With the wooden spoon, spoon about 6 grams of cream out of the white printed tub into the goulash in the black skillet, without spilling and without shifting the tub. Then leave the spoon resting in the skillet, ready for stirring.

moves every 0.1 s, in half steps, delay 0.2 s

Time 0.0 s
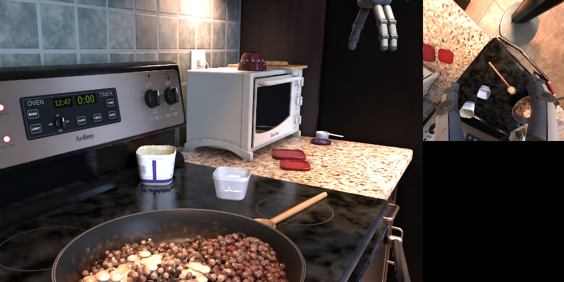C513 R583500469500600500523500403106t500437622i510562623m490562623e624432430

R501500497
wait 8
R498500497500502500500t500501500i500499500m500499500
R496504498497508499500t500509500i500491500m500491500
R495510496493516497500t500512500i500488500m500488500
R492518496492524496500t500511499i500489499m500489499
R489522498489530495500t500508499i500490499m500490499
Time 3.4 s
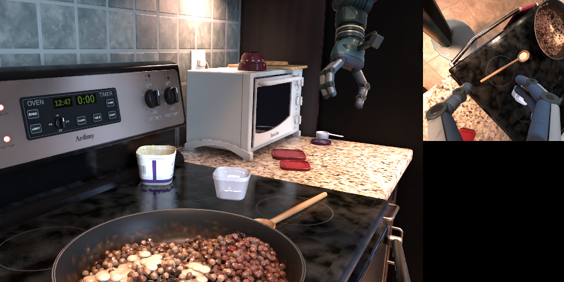C513 R572529466484588455409469471067t500459619i510540621m490540621e607445453

R492524496488534496500
R492524496488536493500
R491524497488536493500
R491524497488534496500
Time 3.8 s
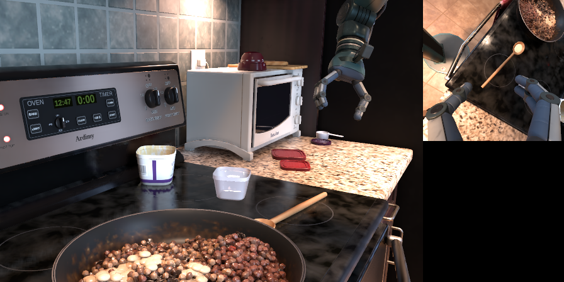C513 R570535466475584452404471500067t500459619i510540621m490540621e606448457

R492524496488534496500
R492524496488534496500
R491524494488534496500
R491526494489536495500
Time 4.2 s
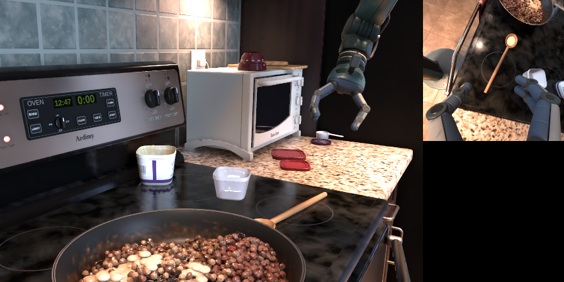C513 R567540465465580452407476528067t500459619i510540621m490540621e605451460

R492524496489536495500
R492524496488534496500
R492524496488534496500
R491524494487534495500
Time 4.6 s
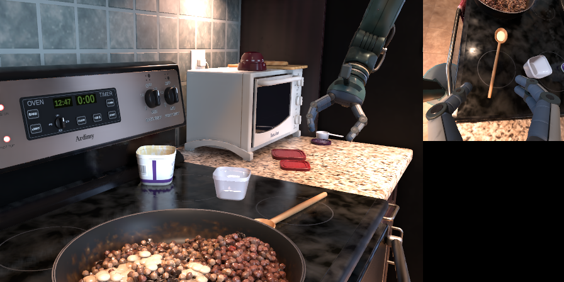C513 R565547465454577456419484557067t500459619i510540621m490540621e605453462

R491524494487536495500
R491524494489534495500
R492524496489534495500
R494522495489532495500
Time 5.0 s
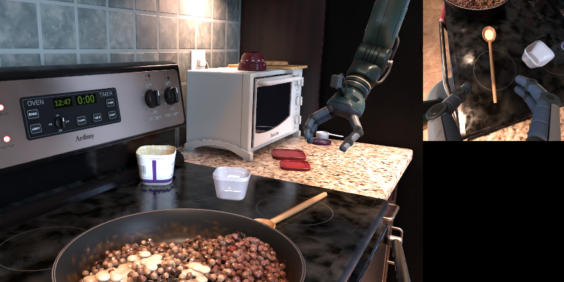C513 R563552464447575461434492575067t500459619i510540621m490540621e604456464

R494518495491524497500
R495512496494518499500
hold
R501500497500502500500
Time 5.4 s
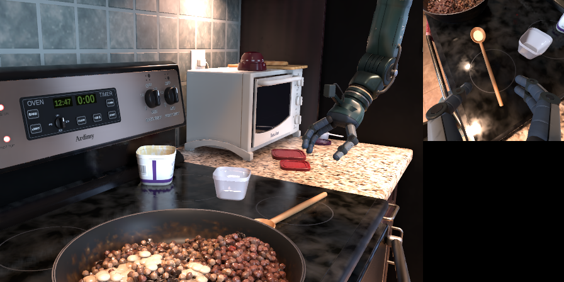C513 R561556463442574467451500587067t500459619i510540621m490540621e602459466

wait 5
R499498496
hold
hold
hold
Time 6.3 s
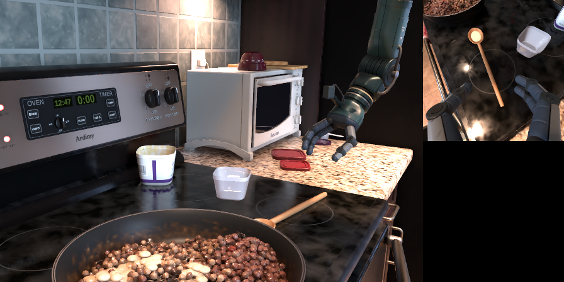C513 R561556463442574467451500587067t500459619i510540621m490540621e602459465

R499506498505496494500t500505496i500492490m500492490
R498512497510492486500t500511490i500488488m500488488
R494516495514488481500t500511489i500489490m500489490
R494522495519486478500i500490496m500490496
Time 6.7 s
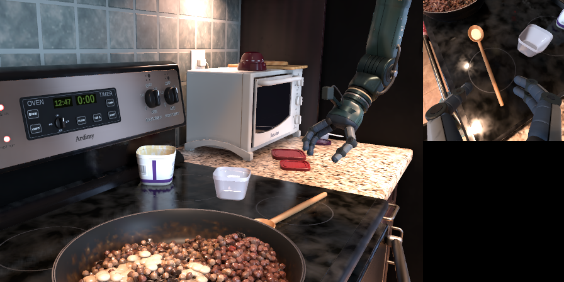C513 R561557463446578468448499586054t500464616i510532614m490532614e600459464

R495524496519484475500t500504497i500491499m500491499
R494524495521484474500t500502499i500495499m500495499
R494526495521484474500t500504501i500495500m500495500
R495526493521484474500t500506500i500500499m500500499
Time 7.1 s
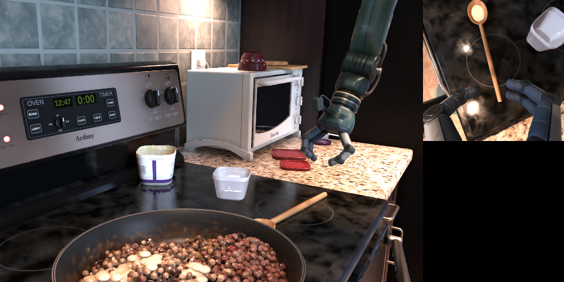C513 R560563463465590475438498579036t500472608i510522609m490522609e593458459

R495524496521484474500t500508499i500498499m500498499
R495526496521484474500t500503500i500499500m500499500
R497530495520488476500t500500499i500498500m500498500
R497532495518492480500t500504498i500494499m500494499
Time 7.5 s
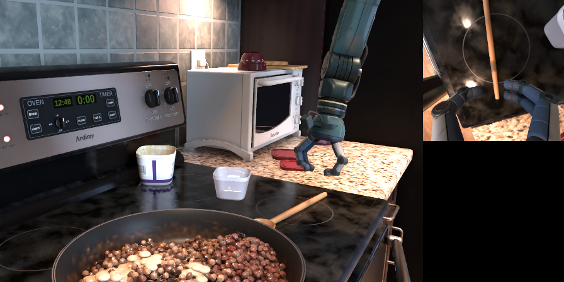C513 R559569462486598487428499570027t500479608i510521608m490521608e583461453

R498530497514494485500t500501500i500499500m500499500
R501528497510498490500t500504499i500497499m500497499
R503526498508500494500t500499501i500502501m500502501
R503524498505500497500t500499501
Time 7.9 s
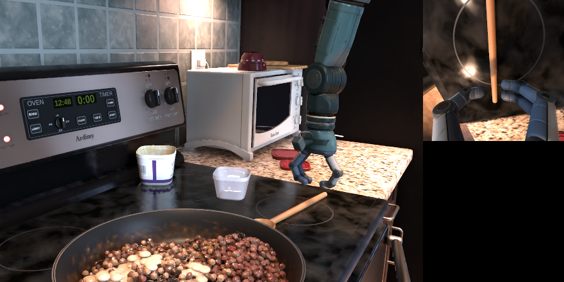C513 R559576462498600497425500567023t500480607i510518608m490518608e575466449

R503520498
R503518498502500499500
R502518499
R502516499
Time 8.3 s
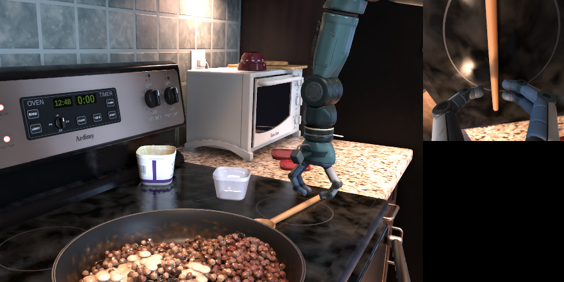C513 R559581462500600500425500567025t500480608i510519609m490519609e573470449

R503508498
hold
hold
hold
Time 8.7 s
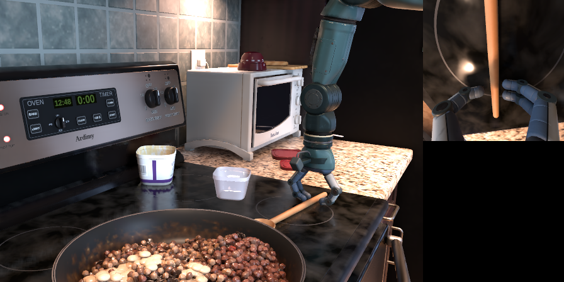C513 R559584462500600500425500567025t500480608i510519609m490519609e573472450

hold
hold
R503498501
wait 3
Rt500506500i500495500m500495500
hold
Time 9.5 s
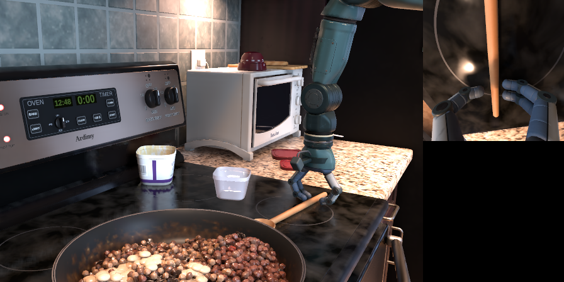C513 R559584462500600500425500567025t500480608i510519609m490519609e573472450

Ri500495500m500495500
R502500499t500503500i500495500m500495500
R502502499t500502500i500495500m500495500
R502502499t500502500i500495500m500495500
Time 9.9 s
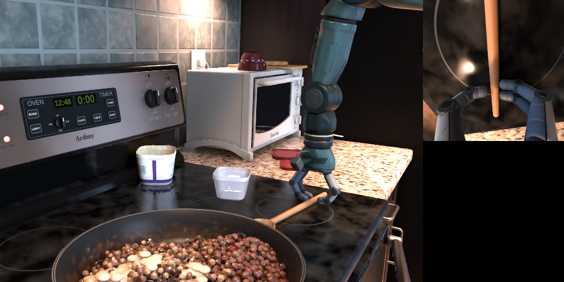C513 R559584462500600500425500567014t500485608i510514609m490514609e573472450

Rt500503500i500495500m500495500
R503500498t500499500i500497500m500495500
Rt500501499i500499499m500499499
Rt500503498i500497498m500498498
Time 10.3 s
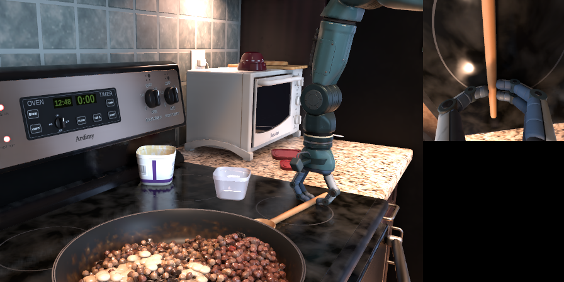C513 R559584462500600500425500567008t500487609i510510610m490509610e573473450

Rt500507496i500496497m500497497
Rm500496497
R502498499t500507497i500495498m500495498
R502488499497500502500t500506497
R502478499493500507500i500494498
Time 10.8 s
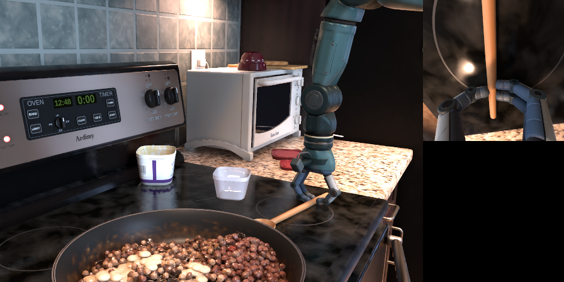C513 R559584462500600500425500567007t500488607i510509609m490509608e573473450

R503472498488500511500i500494497
R503470498483500514500
R501470497477500520500
R499470496475500524500
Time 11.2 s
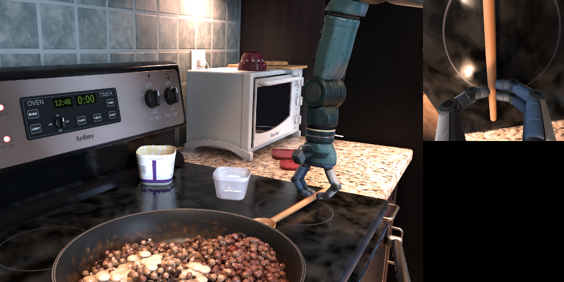C513 R559580462495600493425501567007t500488608i510509609m490509609e578468453

R499468496474500525500
R497466495474500525500
R495466493474500525500
R495466493474500525500
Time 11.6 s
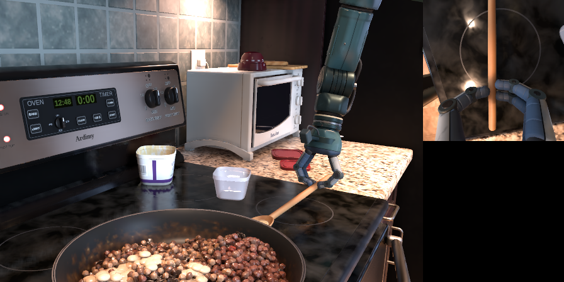C513 R558573461478594475426500567006t500488608i510509609m490509609e586466459

R494464492474500525500t500507496i500497499m500494497
R495464489473500524500
R492464488473500524500
R491464487475500524500t500506497i500498500m500492497
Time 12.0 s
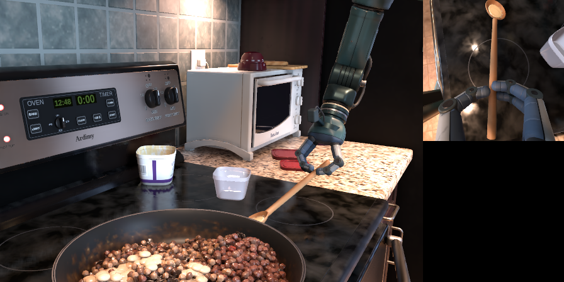C513 R556565459461581457426500567003t500489608i510504606m490509609e593467464

R490462485475500524500
R489462483473500524500
R488462482473500524500
R486464483477500523500
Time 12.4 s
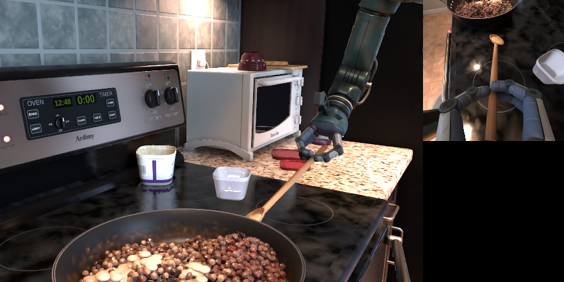C513 R554556456448563442425500567002t500489608i510502607m490510610e596469468

R490472485482500517500t500507497i500499500m500490495
R492480488486500512500
R495488493493500507500
Rm500489493
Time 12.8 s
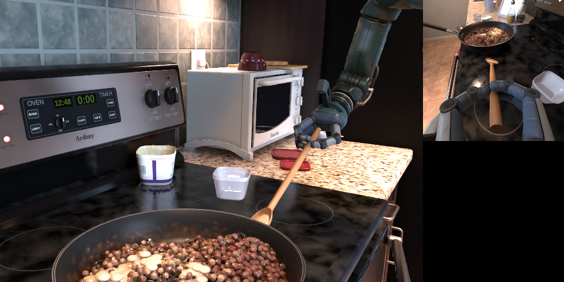C513 R551549453440545433425500567002t500490608i510502607m490510611e597472469

hold
hold
hold
hold
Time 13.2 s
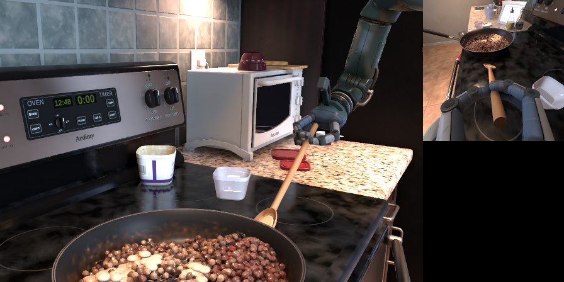C513 R551548453440542433426500567001t500490608i510501607m490510611e597472469

R499500496
hold
hold
R501500497t500505497m500488492
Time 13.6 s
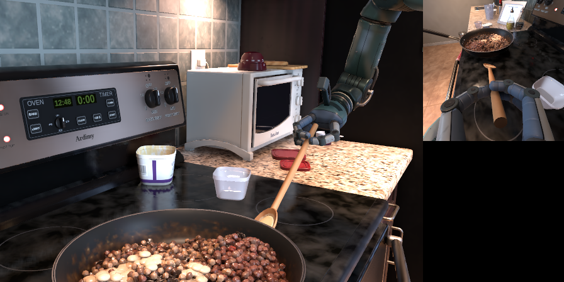C513 R550548452440542433426500567001t500490608i510501607m490510611e597472469

hold
hold
hold
hold
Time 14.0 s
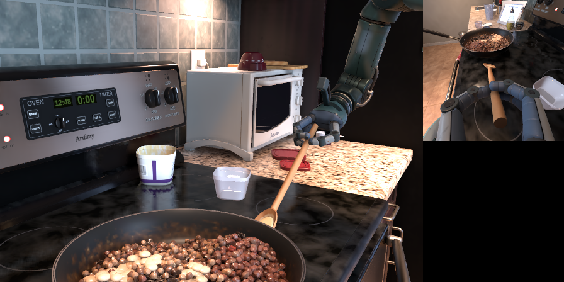C513 R550549452440542433425500567001t500490608i510501607m490510611e597472469

hold
hold
hold
hold
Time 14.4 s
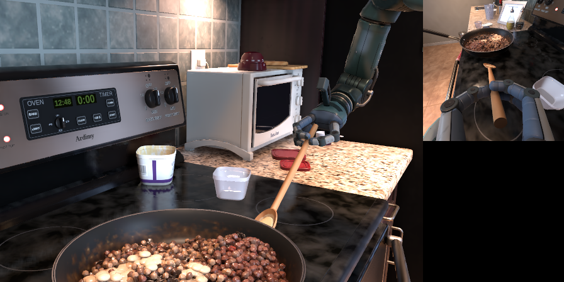C513 R550549452440542433425500567001t500490608i510501607m490510611e597472469

hold
Rt500509495i500498499m500485489
R502494499t500512492i500495497m500482486
R496478505501506502500
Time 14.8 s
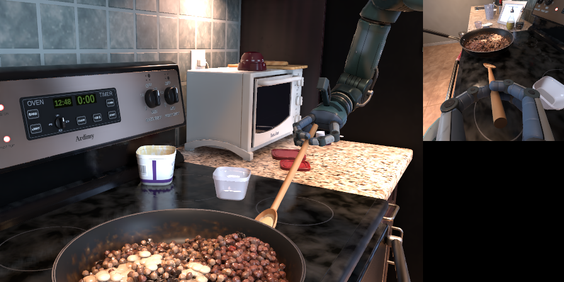C513 R550549452440542433425500567001t500490608i510501607m490510611e597472469

R489458512504514502500t500513491i500496498m500480485
R480438521506522505500i500498499
R475426527507528507500
R473426531509532506500e521438471
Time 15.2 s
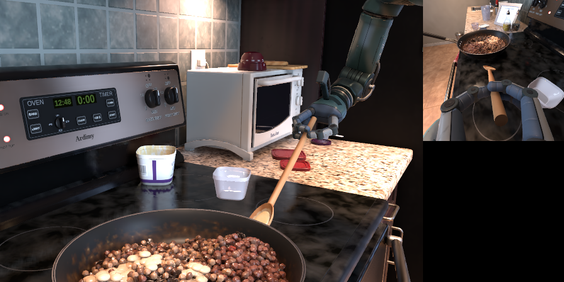C513 R548542455434543438431498572000t500490608i510499606m490510611e599464467

R472432534510534508500
R472442534510534508500
R471450532510532508500
R468460531508532509500
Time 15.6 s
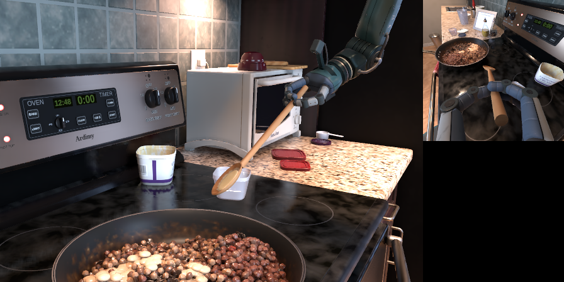C513 R542527463419543459451489586000t500490608i510499606m490510611e602451459

R468468531508534509500
R469476533510534508500i500499500m500480484
R471484532510532508500
R471494532509534506500
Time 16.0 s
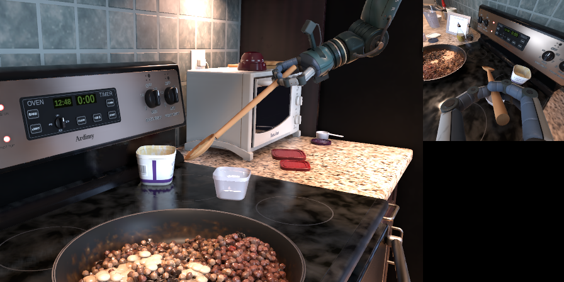C513 R534518471410540484475480595000t500490608i510499606m490510611e601446453

R470504530509534506500
R470512530510532508500
R471516529509530506500
R480516524508524504500
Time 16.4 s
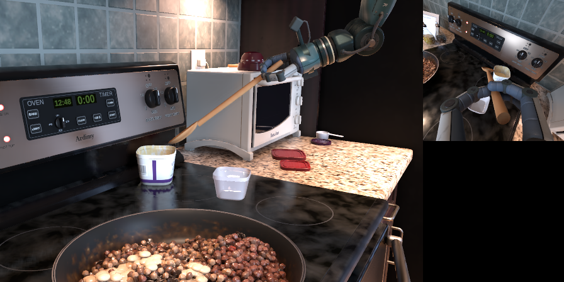C513 R527518479407536510499473596000t500490608i510499607m490510611e595448450

R489512515505518504500
R495506506504510502500t500513492m500479483
hold
hold
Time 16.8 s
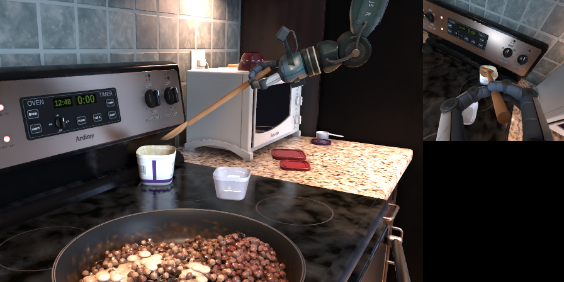C513 R523522484409532526516469594000t500490608i510499607m490510611e589451450

hold
hold
hold
R503496498
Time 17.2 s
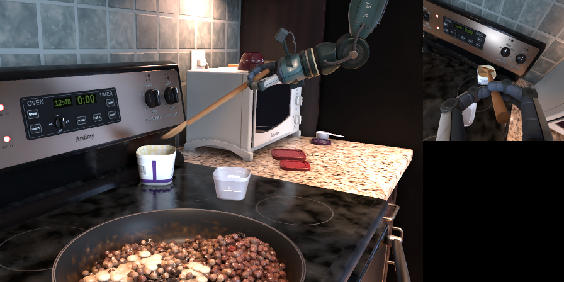C513 R523522484409532527516468593000t500490608i510499607m490510611e589451449

hold
hold
Ri500499500m500479481
hold
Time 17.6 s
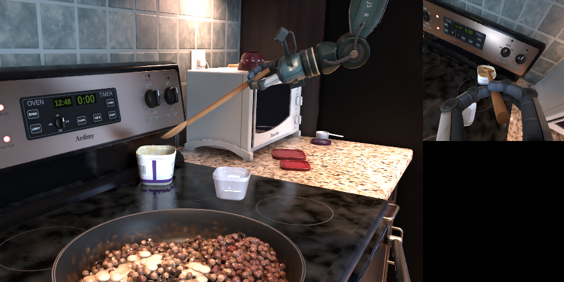C513 R523521484409532527516468593000t500490608i510499607m490510611e589451449

hold
hold
hold
hold
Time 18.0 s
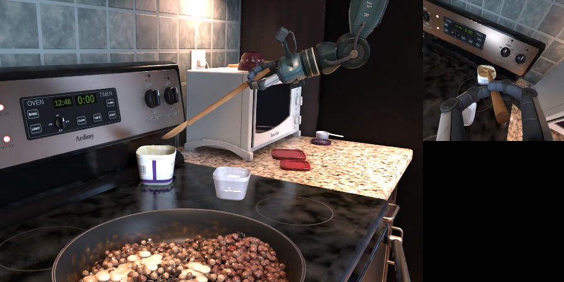C513 R523521484409532527516468593000t500490609i510499607m490510611e589451449

hold
hold
hold
R489490498498500494500
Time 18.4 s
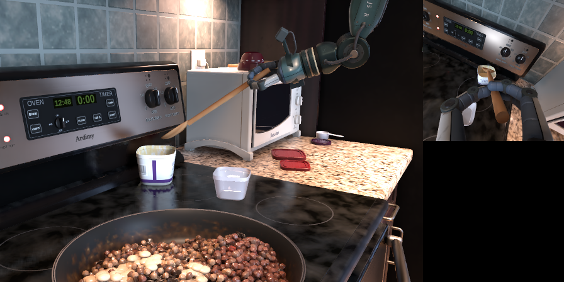C513 R523521484409532527516468593000t500490609i510499607m490510611e589451449

R473482499497500485500
R457474501494500477500
R445470501494500473500
R449476503495500475500
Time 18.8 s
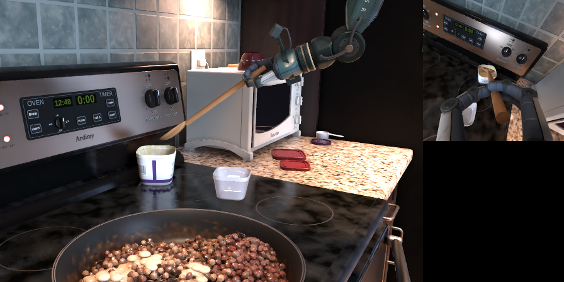C513 R519519484412540526513469594000t500490609i510499607m490510611e589447444

R459486504495500479500
R466492504496500481500
R466492504496502481500t500513492i500500501m500479480
R466496504496502483500
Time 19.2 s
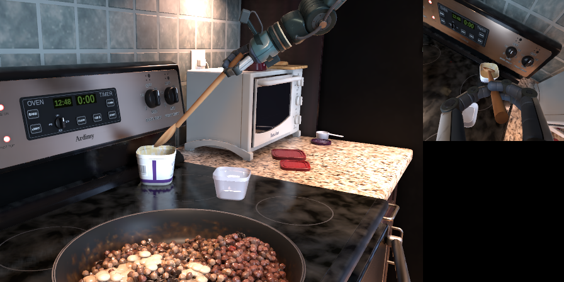C513 R508516485421557523507471595000t500490609i510499607m490510611e586447442

R467504505494500485500
R470512506495500482500
R473520506496502481500
R477522506495502482500
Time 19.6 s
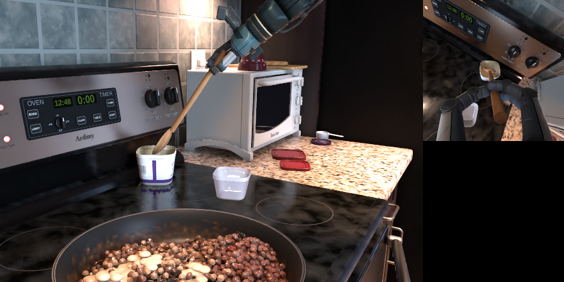C513 R500516486429567522504473596000t500490609i510499608m490510611e579453441

R483520507495500486500
R487516506497502488500
R486514505498502489500
R488514503500500493500
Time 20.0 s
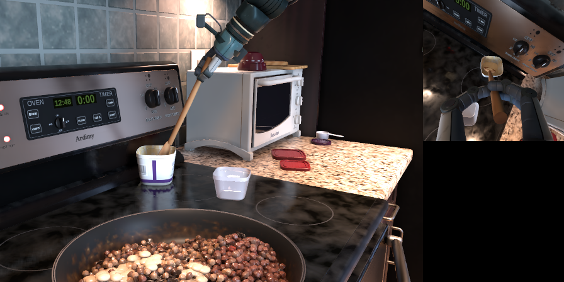C513 R495521488439577519501476597000t500490609i510499608m490510611e572462442

R500518500502498506500
R516522499504498519500
R523518501506500523500
R525516505507502522500e531486525
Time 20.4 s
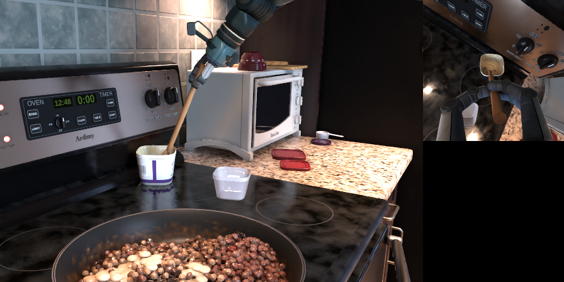C513 R493526489437575519501476597000t500490609i510499608m490510611e572464443

R524520503506500520500e540500533
R524522503505500518500e544516533
R523522501506500515500e544530526
R522524497507500517500e544542518
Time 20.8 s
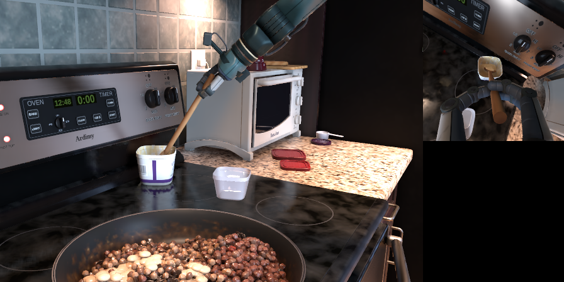C513 R498531490427564523506472596000t500490609i510499608m490510611e580463449

R525522490506498523500
R536516485508498529500e561548504
R548512482509500535500e555536499
R552520484512500538500e540536502
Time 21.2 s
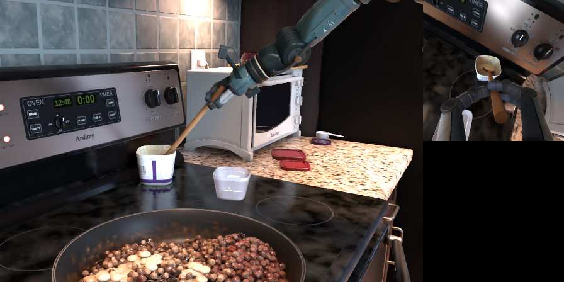C513 R503536490419553525509469595000t500490609i510499608m490510611e591473452

R547532487514500541500
R544540487513500544500t500513493i500499499
R543546485516498552500
R545550484517496561500e442606542
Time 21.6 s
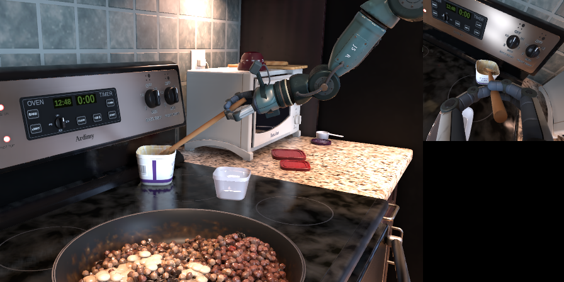C513 R513541487408525529519465592000t500490609i510499608m490510611e597484453

R544538482515496558500e441602538
R537518477514496553500e474598515
R530494484509494535500e514558503
R532478493505494518500
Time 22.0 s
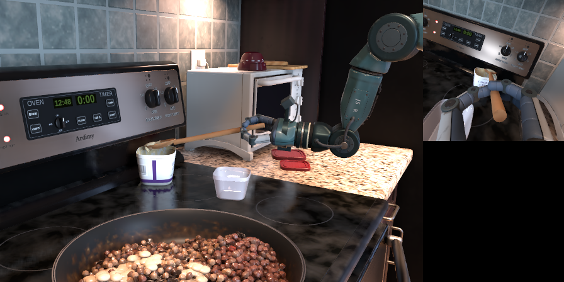C513 R523550484405484528532466589000t500490609i510499608m490510610e590505459

R523478499501496509500
R507488500501498504500
R500498500
hold
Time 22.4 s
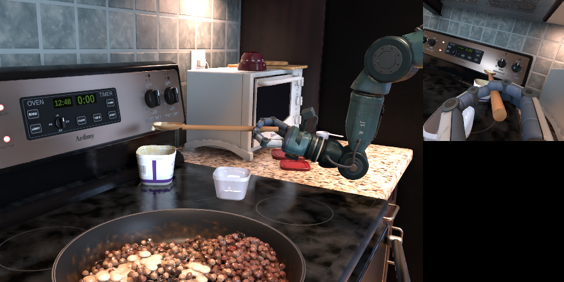C513 R528546483407471524533467589000t500490610i510499608m490510610e593507460

hold
hold
R501498497
hold
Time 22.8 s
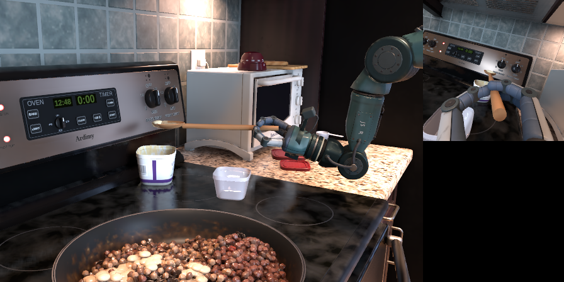C513 R528546484407471524533467589000t500490610i510499608m490510610e593507460

hold
hold
hold
hold
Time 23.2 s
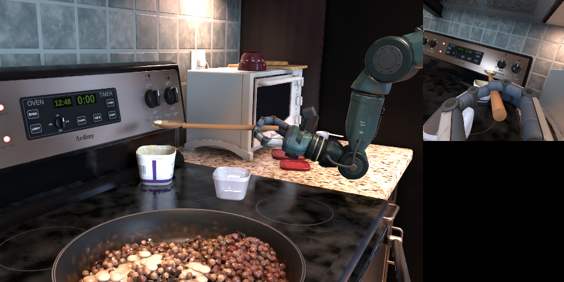C513 R528546484407471524533467589000t500490610i510499608m490510610e593507460

hold
hold
R502496489500494500500
R501492477502488499500
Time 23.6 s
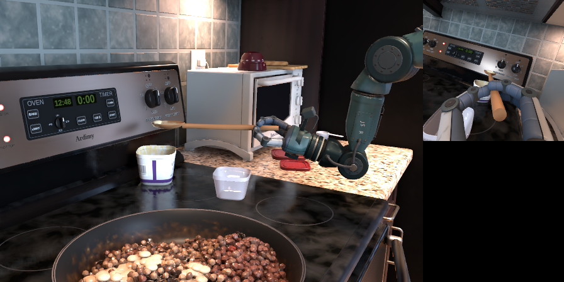C513 R528546484407471524533467589000t500490610i510499608m490510610e593507460

R502488467502482499500
R502486457501478497500e498480508
R502484450501472497500e500478510
R500482447502468496500e506478508
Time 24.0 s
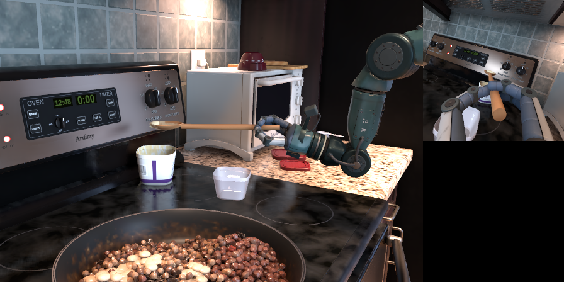C513 R528545478405472514523467591000t500490610i510499608m490510610e593504461

R500484444502468496500e502480506
R502486443502468499500e499484503
R500490444502466499500e504490502
R499494442502466496500e503492498
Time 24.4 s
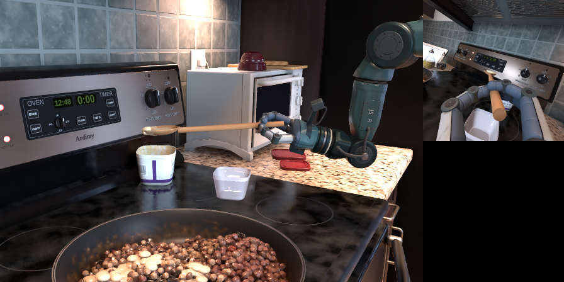C513 R529541466404475492501466594000t500490610i510499608m490510610e593499462

R502492443502466496500
R500492444501468497500
R499500442501468497500
R498500441502466496500
